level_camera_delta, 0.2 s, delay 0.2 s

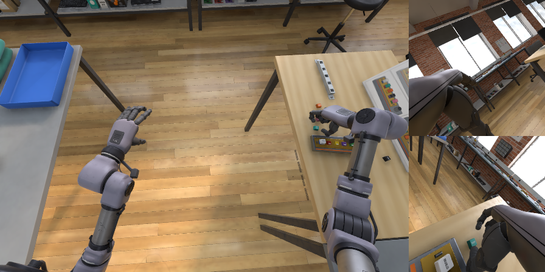R 464 662 301, 0 100 0, -44 0 90, 22, tips 16 21 108, 23 72 109, 5 43 74, -11 40 66, -27 38 60. L -212 575 260, 22 77 59, -20 63 -75, 96, tips 15 12 123, 26 -105 124, 5 -106 125, -16 -106 122, -40 -102 103. Base. Camera 683, 0 93 36, 100 0 0

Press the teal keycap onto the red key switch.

R500500502500464500501t500499500i500500500m500500499r500500499l500500500 L500500500t500500500i500500500m500500500 B500500500
